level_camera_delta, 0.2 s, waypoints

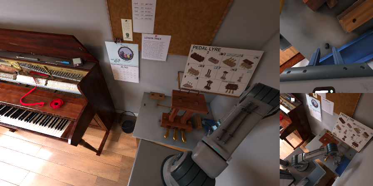R 545 862 257, 0 100 0, 68 1 74, 35. Base. Camera 920, 0 76 65, 100 0 0

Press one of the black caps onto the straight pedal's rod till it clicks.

R503524500500500500500 B500500500
